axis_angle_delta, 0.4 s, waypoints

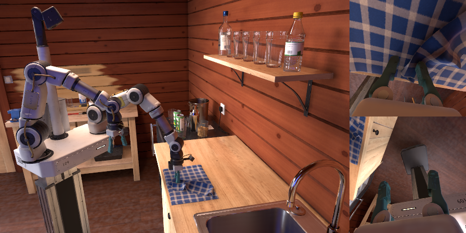R 337 43 1189, 0 0 -100, 0 -100 0, 72. L 479 299 939, -1 0 -100, 69 -72 0, 32. Camera 1156 -663 1678, -55 77 -32, 82 57 -3

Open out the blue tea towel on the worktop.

right position: 0.0 0.0 0.0; rotation: 0.69 -0.71 -0.11 0.1
left position: 0.0 0.0 0.7
